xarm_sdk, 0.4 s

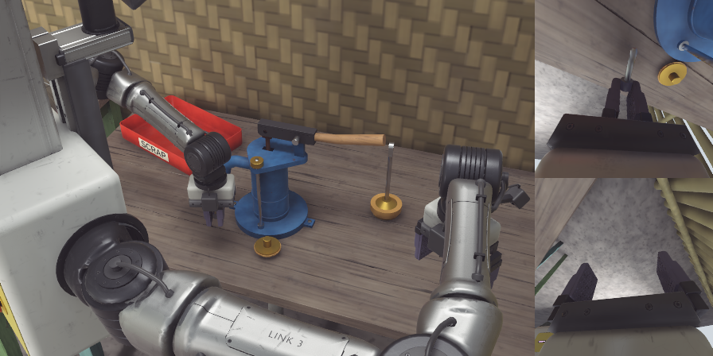R 461 -401 357, 0 0 -100, 0 -100 0, 94. L 398 175 101, 1 1 -100, 76 -65 0, 14. Base. Camera -156 -811 1083, 46 64 -62, 80 -60 -4
right.set_servo_cartesian([460.9, -400.6, 357.0, 179.9, 0.0, 0.0])
right.set_gripper_position(850)
left.set_servo_cartesian([398.2, 174.9, 100.6, 180.0, -0.8, 49.7])
left.set_gripper_position(130)
base.move(0.0, 0.0, 0.0)

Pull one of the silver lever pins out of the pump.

right.set_servo_cartesian([461.0, -400.6, 357.1, 179.9, 0.0, 0.0])
left.set_servo_cartesian([393.1, 176.2, 23.6, 180.0, -0.3, 50.6])
left.set_gripper_position(67)
